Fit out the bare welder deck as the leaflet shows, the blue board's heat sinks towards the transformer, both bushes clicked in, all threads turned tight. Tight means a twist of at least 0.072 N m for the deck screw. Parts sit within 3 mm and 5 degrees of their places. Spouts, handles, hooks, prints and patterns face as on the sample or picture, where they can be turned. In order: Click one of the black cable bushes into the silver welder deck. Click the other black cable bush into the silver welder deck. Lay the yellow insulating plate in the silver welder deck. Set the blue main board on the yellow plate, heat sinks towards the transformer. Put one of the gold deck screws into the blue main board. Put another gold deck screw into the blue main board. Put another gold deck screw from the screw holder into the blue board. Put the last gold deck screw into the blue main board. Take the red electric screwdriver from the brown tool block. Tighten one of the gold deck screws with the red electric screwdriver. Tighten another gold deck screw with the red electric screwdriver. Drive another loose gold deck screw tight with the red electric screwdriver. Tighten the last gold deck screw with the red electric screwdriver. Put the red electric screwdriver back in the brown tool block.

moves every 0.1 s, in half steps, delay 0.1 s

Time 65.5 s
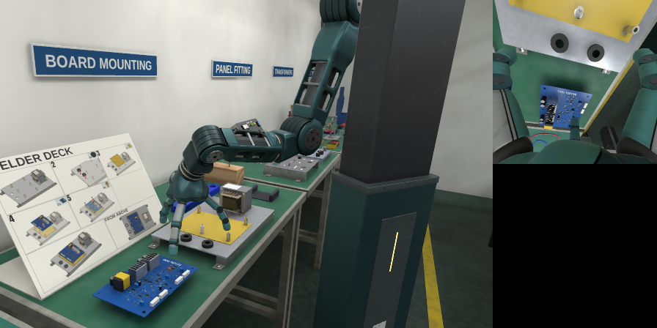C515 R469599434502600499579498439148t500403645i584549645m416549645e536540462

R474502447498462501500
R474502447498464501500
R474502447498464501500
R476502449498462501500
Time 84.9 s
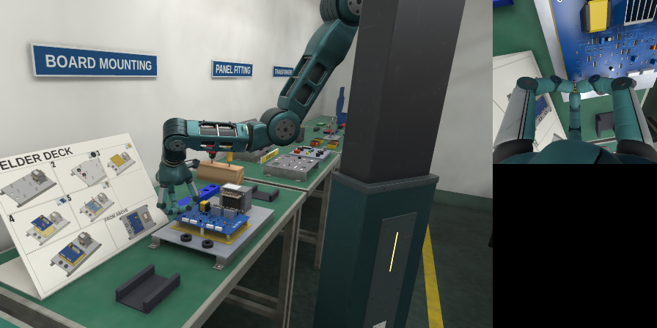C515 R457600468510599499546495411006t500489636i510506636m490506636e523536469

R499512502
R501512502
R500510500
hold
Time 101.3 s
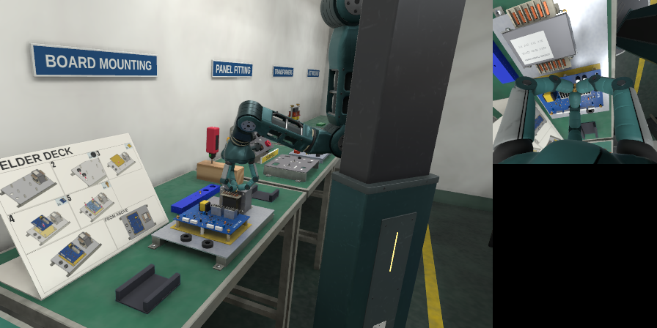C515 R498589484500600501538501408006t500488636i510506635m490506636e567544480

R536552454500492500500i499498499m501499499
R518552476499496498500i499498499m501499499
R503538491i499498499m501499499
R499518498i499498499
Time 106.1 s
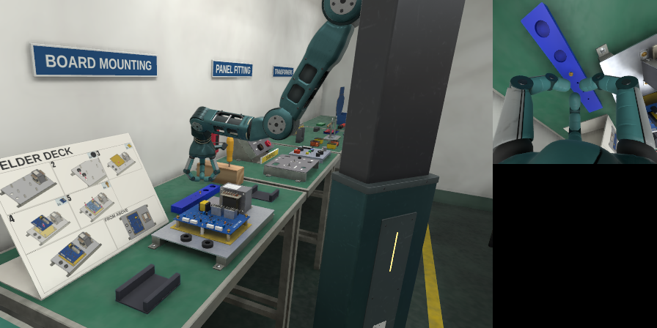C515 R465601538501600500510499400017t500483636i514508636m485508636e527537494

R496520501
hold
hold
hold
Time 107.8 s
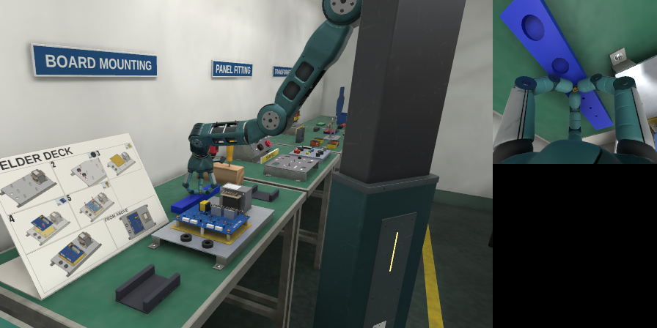C515 R464613539500600500509500400009t500488636i511507636m489506636e523535496

Rt500499500i499500500m501500500
Rt500500499i498499498m502499498
hold
hold
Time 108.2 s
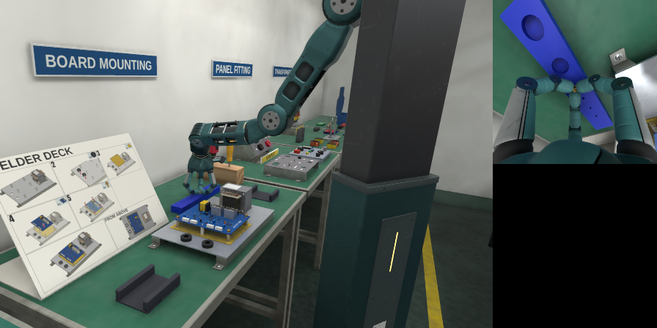C515 R464613539500600500509500400006t500488636i510506636m490506636e523535496

R500494500
R500488500
R500480500
R501476498t500501499
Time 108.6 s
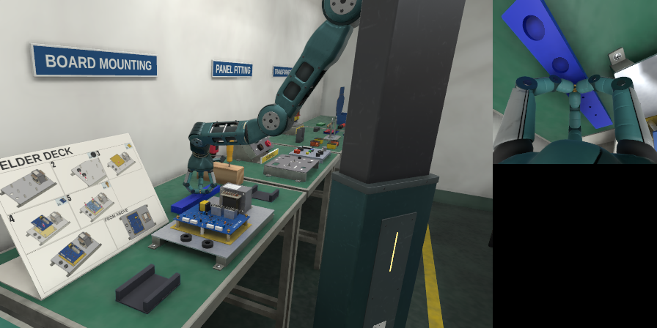C515 R464612539500600500509500400006t500489636i510506636m490506636e523535495

R502470487500494500500
R503464468500488500500i499499499m501499499
R507458438500476500500
R507458412500466500500
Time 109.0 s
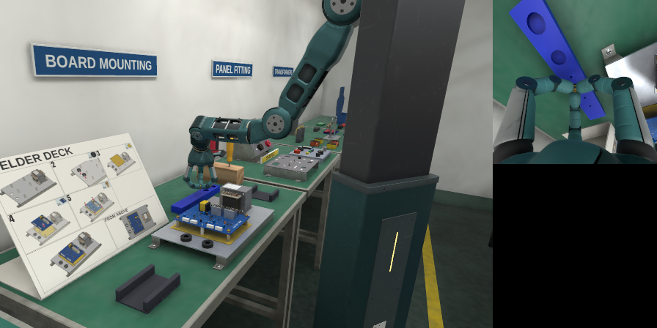C515 R464606536500600500513500401006t500489636i510506636m490506636e527537493

R512462399500462500500
R511466397498460499500i499499499
R511472397498460499500i499499499
R509478397500460500500i499499499
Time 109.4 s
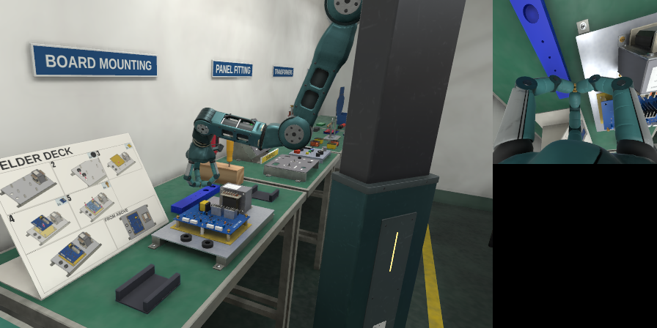C515 R466597515500600501539501408006t500489636i510506636m490506636e537542484

R510492405498464501500i499499499
R508508422498470499500i499499499
R504526451498482499500i499499499
R501536477498492501500i499498499
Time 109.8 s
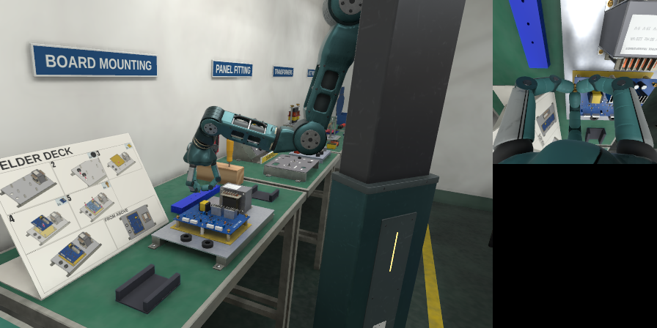C515 R468595496500600501562500421006t500489636i510506636m490506636e545544480

R500526494
Ri499498499
R500500500500500500500i499498499
Ri499498499
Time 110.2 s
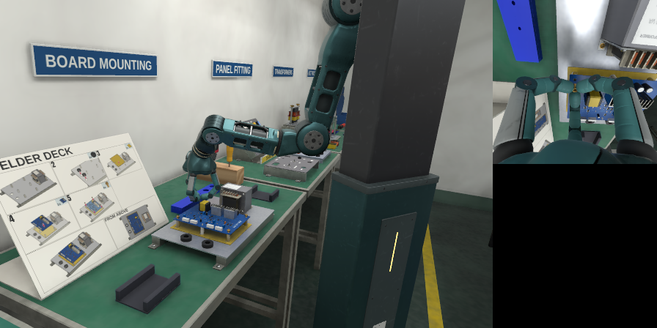C515 R469600493500600500565500424006t500489636i510506636m490506636e546544479

R500500500i499498499
R501506502i499498499
R501510502i499498499
R500514500i499498499
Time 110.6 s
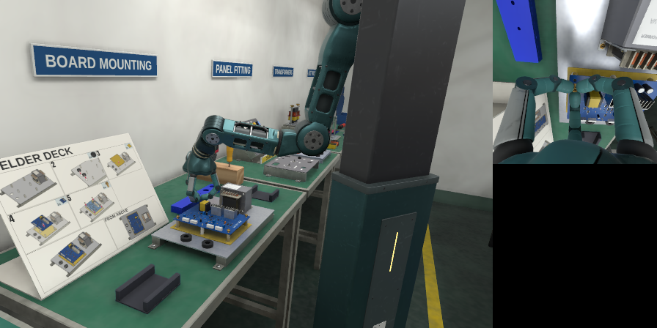C515 R469601493500600500565500424006t500489636i510506636m490506636e546544479

R500514500i499498499
R500512500i499498499
R500512500i499498499
Ri499498499
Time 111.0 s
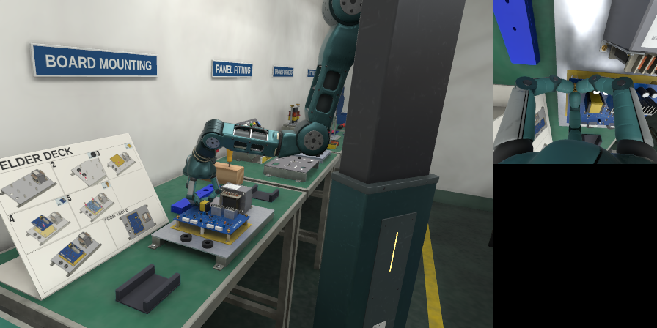C515 R469603493500600500565500424006t500489636i510506636m490506636e546544479

Ri499498499
Ri499498499
Ri499498499
Ri499499500m501499500
Ri500499500m500499500
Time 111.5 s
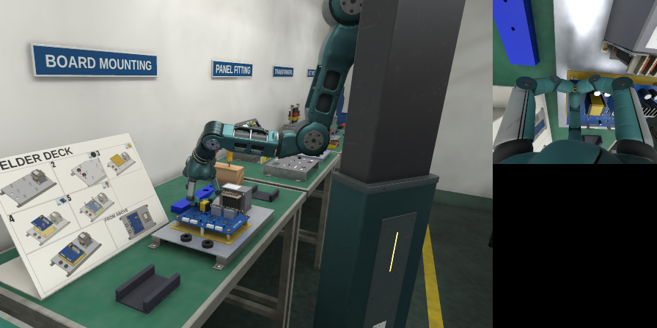C515 R469604493500600500565500424006t500489636i510506636m490506636e546544479

R500502500t500499500i501500500m499500500
Rt500498500m499501500
Rt500497500i502501500m498501500
Rt500497500i503501500m498501500
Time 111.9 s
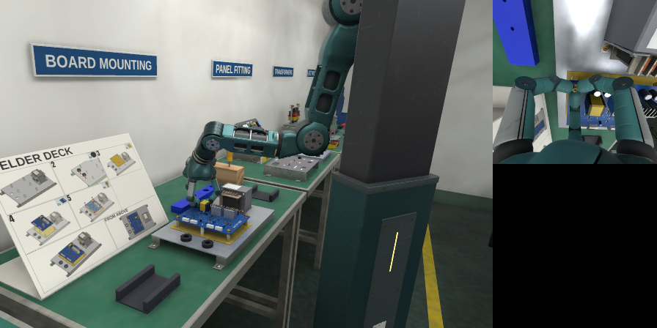C515 R469604493500600500565500424008t500487636i511506636m489506636e546544479

Rt500497500i503502500m497502500
hold
hold
Rt500499501
hold
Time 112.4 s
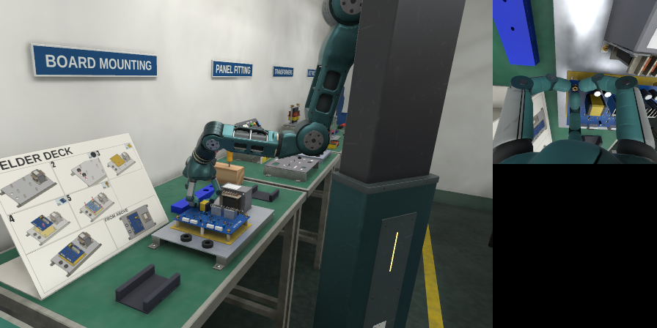C515 R469604493500600500565500424016t500483636i514508636m486508636e546544479

R500498500
R500482500
R498464501
R488446495
R474438491
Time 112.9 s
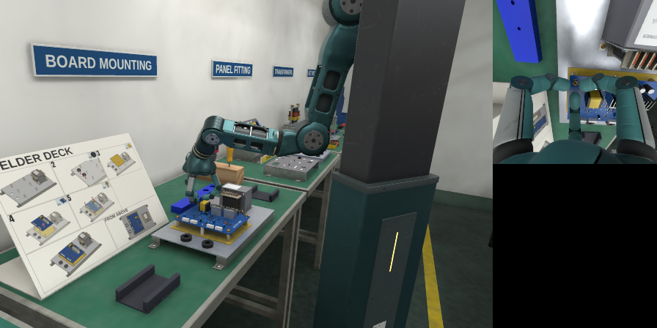C515 R468599493500600500565500424016t500483637i514508636m486508636e546544479

R467450487
R469470488
R483488492
hold
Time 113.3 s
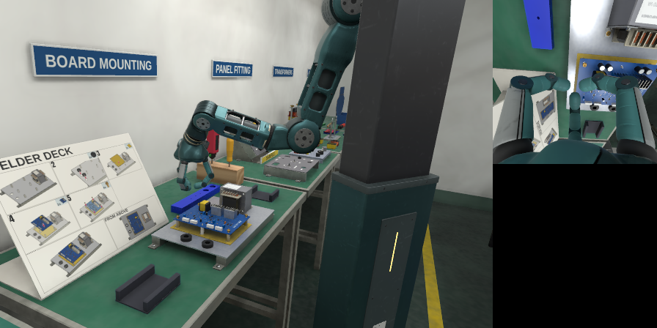C515 R462590490500600500565500424016t500483637i514508636m486508636e539542479

hold
R501498502
Ri501500501m499500501
R498500501t500492506i507504507m493504507
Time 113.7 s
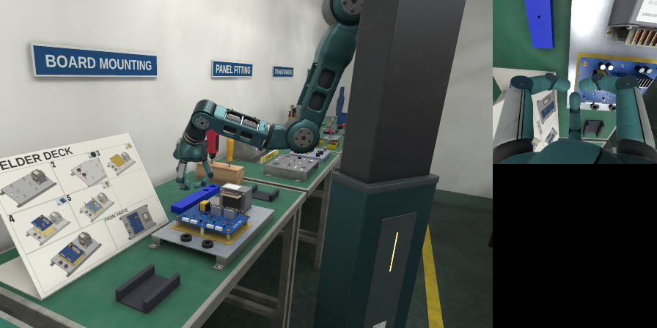C515 R462590490500600500565500424016t500483637i514508636m486508636e539542479

Rt500475515i525514517m475514517
Rt500452517i543525517m456525517
Rt500445508i544526508m456526508
Rt500461500i535520499m465520499
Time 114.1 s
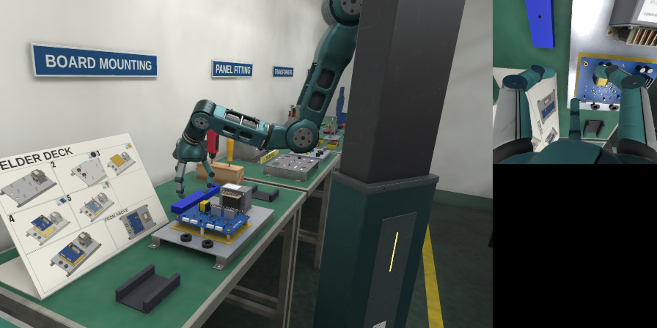C515 R462590490500600500565500424092t500445655i547527655m453527656e539542479

Rt500480497
hold
hold
hold
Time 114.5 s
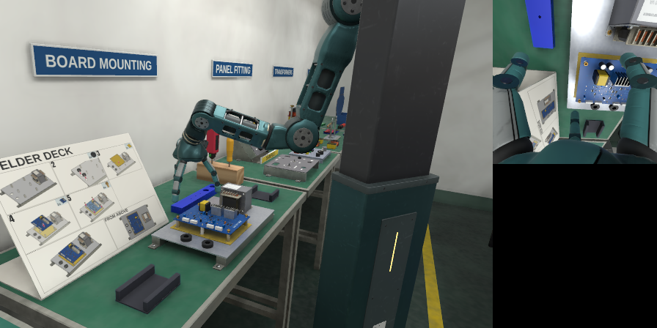C515 R462590490500600500565500424148t500415653i572542653m427542653e539542479

hold
R502484514t500508500i497498500m503498500
R502468535500502500500t500513500i492495500m508495500
R504458563500504500500t500511500i490494500m510494500
